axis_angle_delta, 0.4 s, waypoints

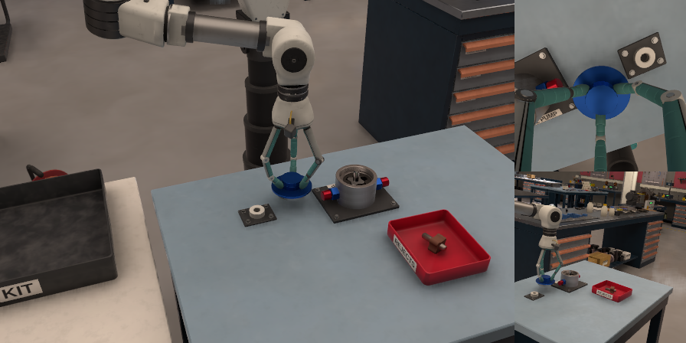R 543 -153 60, 0 0 -100, -84 -54 0, 37, tips 0 -24 199, 22 14 199, -21 12 199. Camera 1407 -541 730, -78 28 -56, 36 93 -4

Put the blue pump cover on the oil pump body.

position: 1.6 4.4 7.6; gripper: 2.2; thumb: 0.0 2.4 -0.8; index: -3.0 -1.8 -1.2; middle: 3.1 -1.9 -1.3
